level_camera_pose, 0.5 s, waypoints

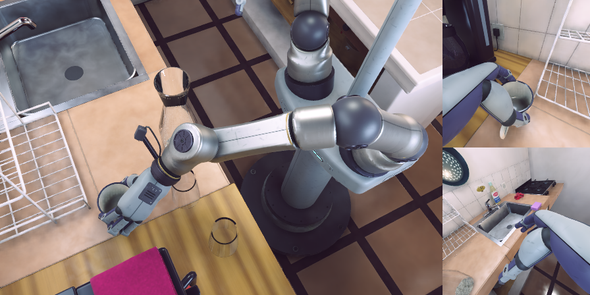R 12 661 757, -46 69 -56, -72 7 69, 106, tips 16 -12 136, 28 115 137, 6 116 138, -18 116 134. L -216 838 308, -59 78 20, 33 1 94, 67, tips 18 -8 137, 26 -90 138, 5 -93 138, -15 -90 134. Camera 893, 2 88 47, 100 -2 0
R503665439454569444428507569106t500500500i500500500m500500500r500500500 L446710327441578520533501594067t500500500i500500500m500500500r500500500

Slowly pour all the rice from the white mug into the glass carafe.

L446710327441578520533501594075t500504500i500496500m500496500r500496500
